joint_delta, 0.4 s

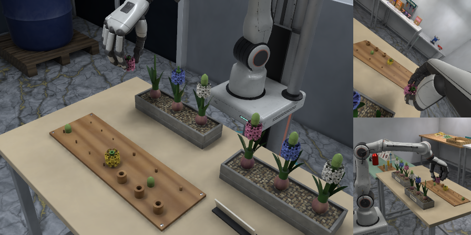R joints 15 -5 100 0 58 -41, 604 -77 224, 1 0 -100, 100 8 1, 31, tips 20 41 177, 29 93 179, 5 94 178, -18 88 173, -39 91 155. Torso joints 339. Base. Camera 1207 818 764, -55 -60 -58, -75 66 3

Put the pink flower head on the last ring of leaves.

R538403534480596447485t501509498i500494499m500497499r500500500l500500500 B500500500
